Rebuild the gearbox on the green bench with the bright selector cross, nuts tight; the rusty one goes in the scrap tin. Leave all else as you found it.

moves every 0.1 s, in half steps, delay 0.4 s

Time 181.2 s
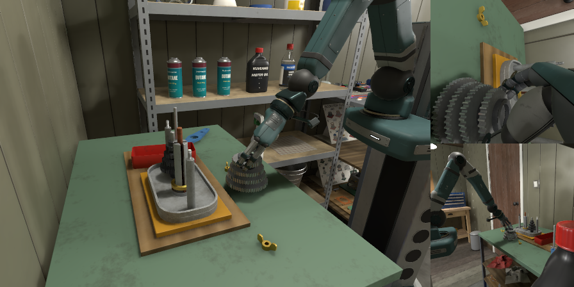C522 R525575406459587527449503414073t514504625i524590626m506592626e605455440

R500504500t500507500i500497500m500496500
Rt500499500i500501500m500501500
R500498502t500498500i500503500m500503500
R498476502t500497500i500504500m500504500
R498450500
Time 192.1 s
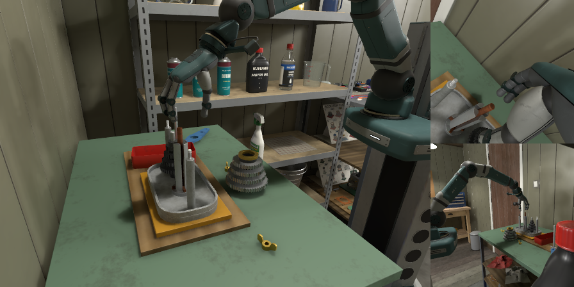C522 R485538387497600503410499457058t516510625i523584625m506584625e591465436

R498508500
hold
hold
hold
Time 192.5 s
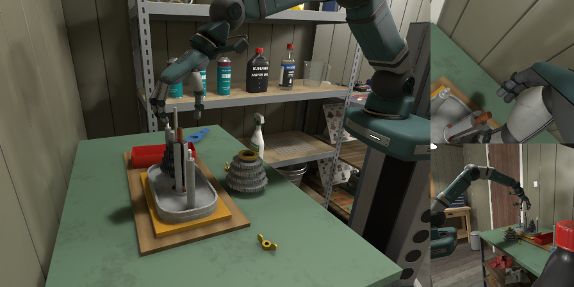C522 R482539385500600500408500461058t516510625i523584625m506584625e587469434

R500520500t499511500i500488500m500488500
R500540502
R500542502t500511500i500488500m500488500
R498530500t500511500m500493500
R500516500t500504500i500495500m500495500
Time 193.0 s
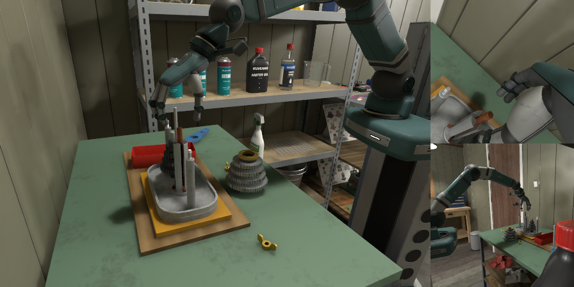C522 R482540385500600500408500461058t516510625i523584625m506584625e587469434

Rt500505500i500495500m500495500
Rt500503499i500497500m500498500
Rt501509498i500496499m500496499
R500500500t500503499i500498500m500499500
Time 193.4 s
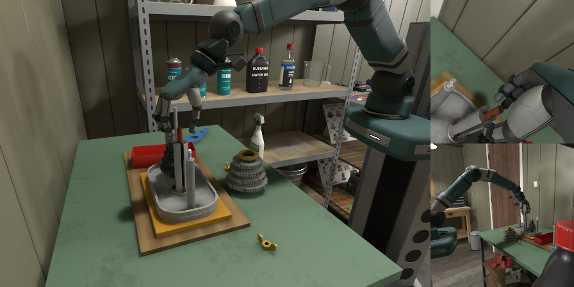C522 R481547385500600500408500461033t515523625i524570626m506570625e585471433

Rt500503500i500495500m500496500
Rt500501501m500496501
Rt500502501i500495500m500496500
Rt500503500i500495500m500495500
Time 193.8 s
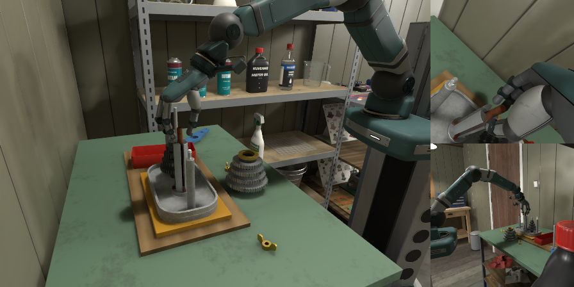C522 R481548385500600500408500461022t515529624i524566625m506566625e585471433

Rt500505500i500495500m501495500
Rt500505500i500495500m501495500
Rt500505500i500494500m500495500
Rt500501500i500499500m500499500
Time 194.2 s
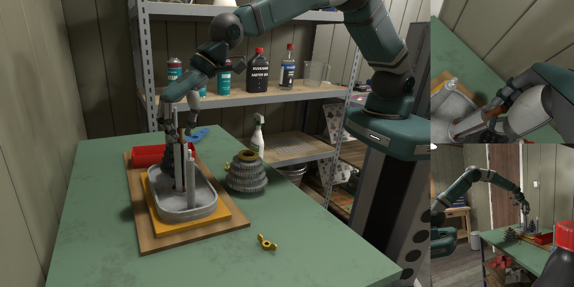C522 R482548385500600500408500461014t516532624i524561625m506561626e585471433

Rt500505498i499497498m499497498
Rt500509496i499496497m500496497
Rt501512496i499494498m499494497
R500496500i499494498m500495498
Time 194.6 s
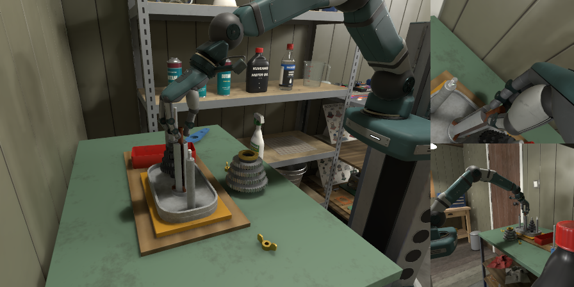C522 R481548385500600500408500461006t516536625i524556626m507557626e585471433

R500484500
R500468500
R500448502
R500430502
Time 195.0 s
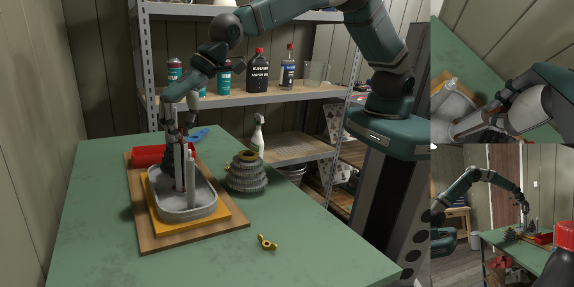C522 R481548385500600500408500461003t515537624i524556625m506556625e585471433

R500420500
R502418500
R500420500
R500418500
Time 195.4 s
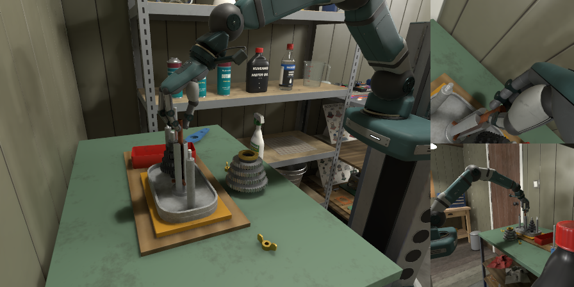C522 R481542385500600500408500461003t516538624i524555625m507556625e586470434

R498418506500502502500
R492422516498504504500
R480448542496510506500
R467482568494516510500
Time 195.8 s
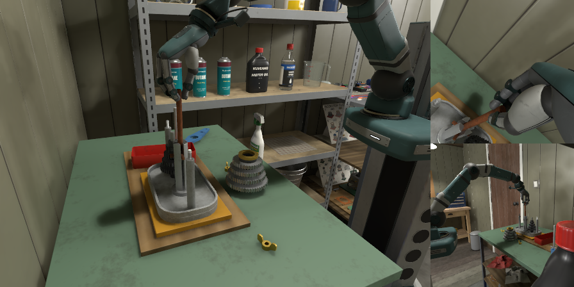C522 R481525385500600500408500461003t516538624i524555625m507556625e588468435

R459512582492518514500
R459528584492518516500
R459534582494516516500
R459538584494516516500
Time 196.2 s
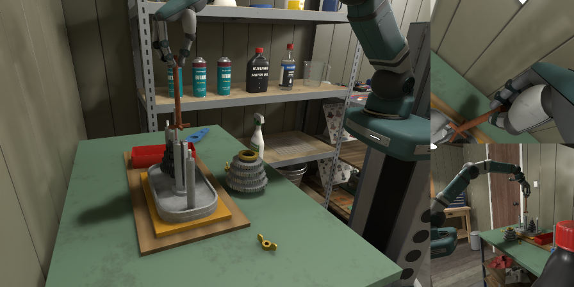C522 R479509390497600499407497464003t516538624i524555625m507556625e588467436

R459536586494518516500
R461534584494518516500
R463534580494516516500
R465534576496514516500
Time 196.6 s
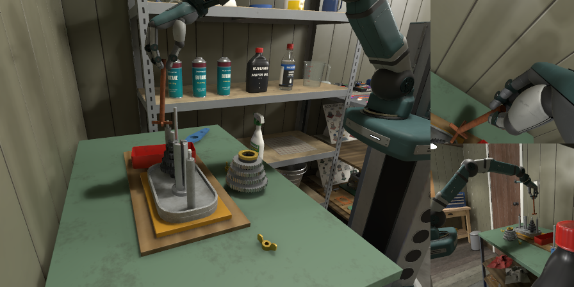C522 R470514407486599494404485477003t516538624i524555625m507556625e589464443

R467536568496512514500
R472542560496510512500
R480552546498508508500
R488562530498506506500
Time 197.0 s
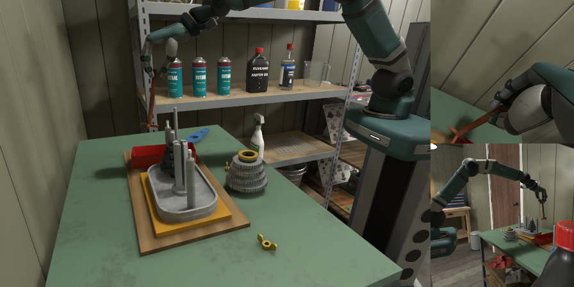C522 R461522424474596491404473491003t516538624i524555625m507556625e588465448

R494558516
R498544506
R500526502
R500512500
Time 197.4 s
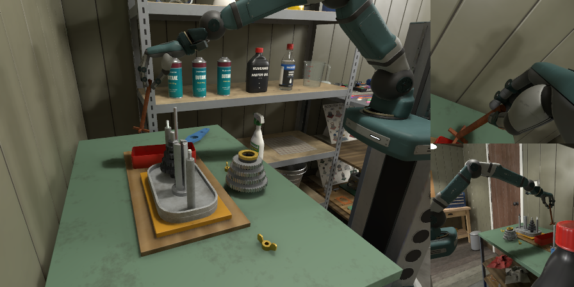C522 R454532436465593491406465499003t516538624i524555625m507556625e584468452

hold
hold
hold
R508510502498500506500
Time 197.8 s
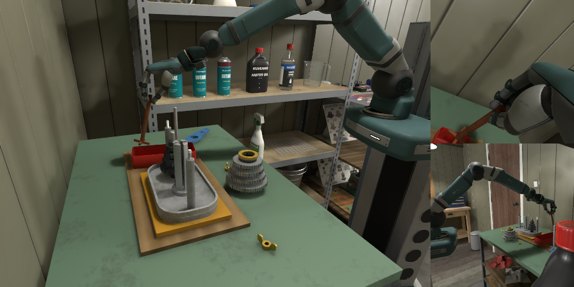C522 R453542438464593491407464501003t516538624i524555625m507556625e580471452

R516524504496502512500
R520534506496502516500
R520538508496502516500
R520540508494504516500
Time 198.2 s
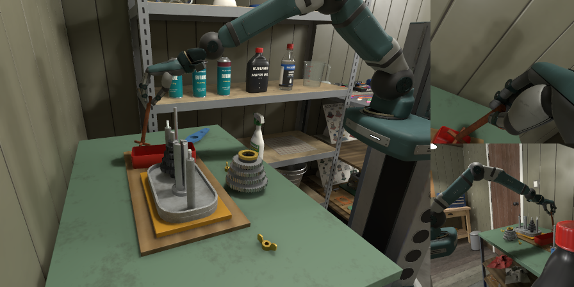C522 R453542438464593491407464501003t516538624i524555625m507556625e580471452

R520538506494504516500
R520534506496502514500
R518532506496502514500
R516530504496502512500
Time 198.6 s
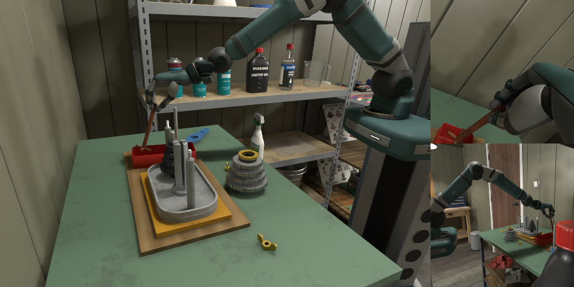C522 R456549439454588490411454503003t516538624i524555625m507556625e581470453

R516528504496502510500
R520526504498502508500
R524530504t501508497i498493497m499494497
R528536506498502502500
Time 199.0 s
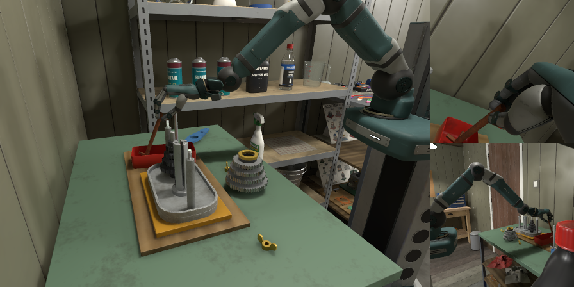C522 R460556440444582487417445507003t516538624i524556625m507556625e580472453

R530538506
R532534506498502502500
R534532506498502502500
R530534506498502502500
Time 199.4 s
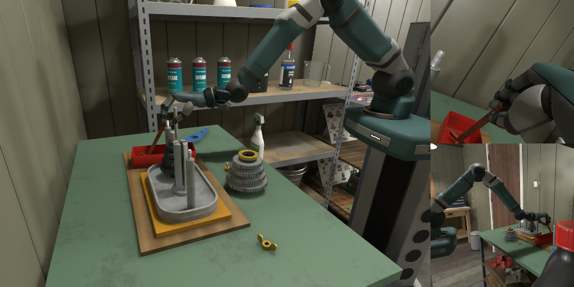C522 R464561442439578486421440509002t516539624i524556625m506556625e578473453

R526534506498502504500t499511497i499495499m501497499
R524534504
R520532502498500502500
R512520502498500502500
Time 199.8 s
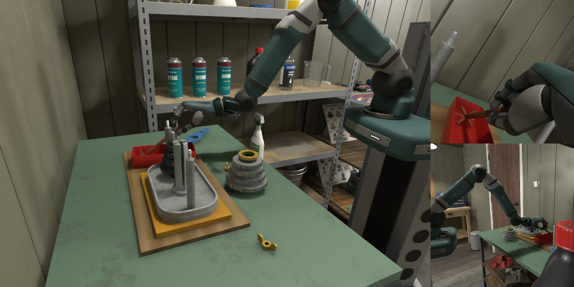C522 R471568443437576485422438511002t517537624i524554624m506554624e577474454

R504508500
hold
hold
Rt499506498i499497499m500499499
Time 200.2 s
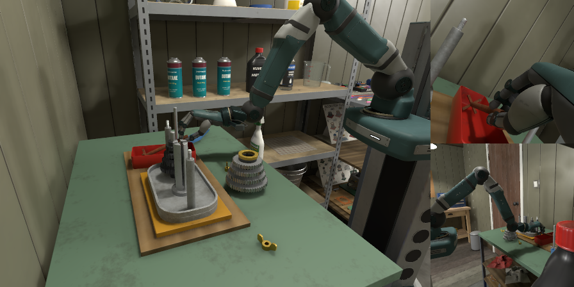C522 R477575444435574485424436513004t517536625i525555625m506554625e574478454

R500498498t500501500i500499500m500499500
R502498498t500498500i500502500m500502500
R502496500t500496500i500504500m500505500
R506486500t499491499i500511500m500512500
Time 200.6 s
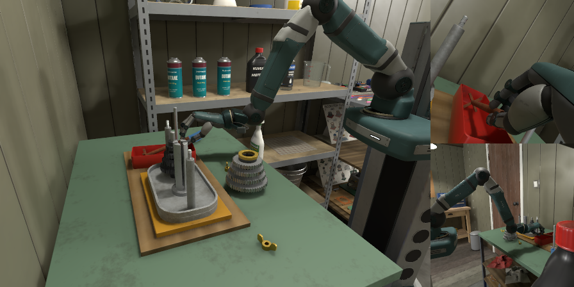C522 R477576445434574485425436514004t517536625i525555625m506554625e574478454

R510478502t498488499i499514500m500516500
R514472502500500500500t498491499i499509500m500510500
R514470504t499497500
R508458502t499501500
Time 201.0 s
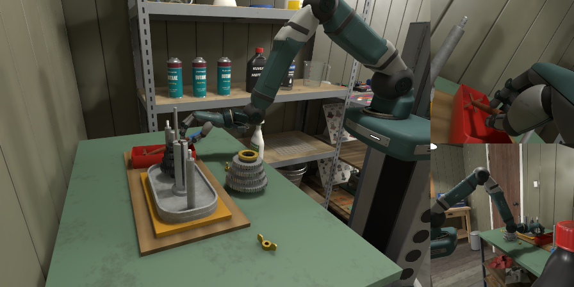C522 R477576445435574485424436514011t517532625i525558626m506558625e574478454

R502450502502500498500
R496450504508498496500t500502500
R492454510514498492500t500501500
R488466514518498488500
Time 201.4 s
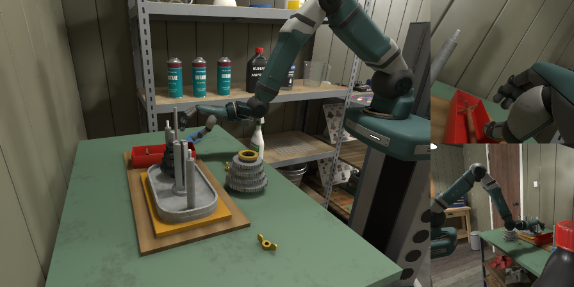C522 R480569445435574485424436514032t516523624i524569626m506570625e578473454

R486478516522496486500
R486486518526494484500
R484484520526494484500
R486484520524492484500
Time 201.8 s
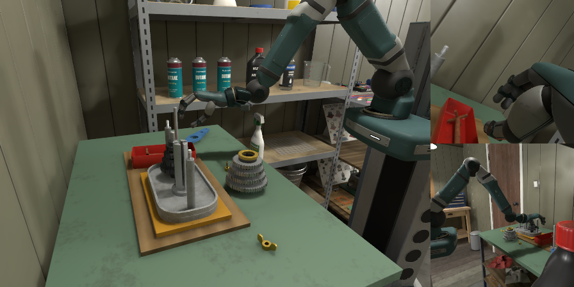C522 R479559447438578490422438508030t515525624i524569626m506570625e586466455

R486484518524492482500
R484484518524490482500
R484484520524490484500
R486486520524490484500
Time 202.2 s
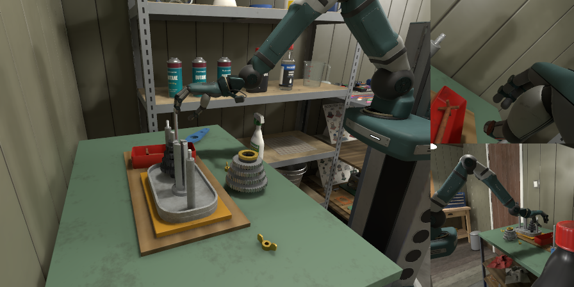C522 R476556451447585503415448494030t515525624i524569626m506570625e589463456

R486486520524488484500
R486484520522488484500
R486484520522488482500
R486486518522486482500
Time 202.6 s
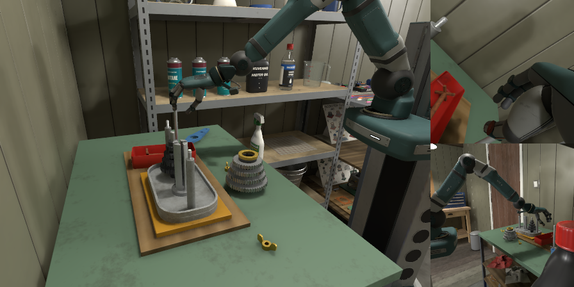C522 R473553456458589516410461479030t515525624i524569626m506570625e590462457

R484486518520486484500
R484486518520486484500
R486488518518486484500
R490490516514488488500
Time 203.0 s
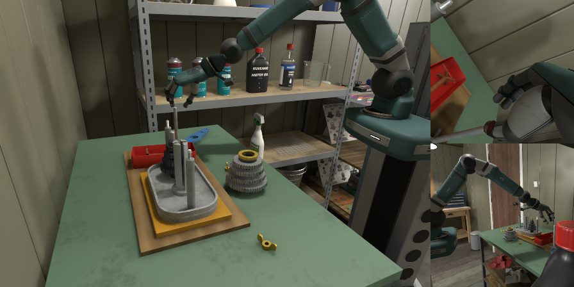C522 R471549460467590528409478465030t515525624i524569626m506570625e590463458

R494496512510492490500
R496508508506494494500
R496518504
R498518502
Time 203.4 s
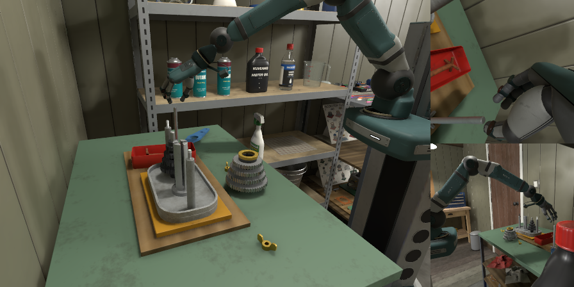C522 R468547464474589538412494453030t515525624i524569626m506570625e587465458

R500510502500500498500
hold
hold
hold
